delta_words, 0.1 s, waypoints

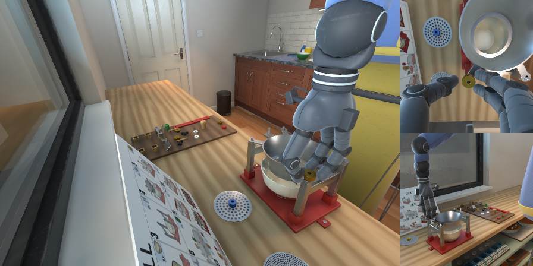R 210 279 308, 0 100 0, 94 0 35, 29, tips 0 -26 177, 15 25 178, -15 25 178. Base. Camera 455, -3 49 87, 100 6 0

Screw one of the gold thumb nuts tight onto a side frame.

R right 1 ccw 37 open 1t500500500i500499500m500500500 B499500500
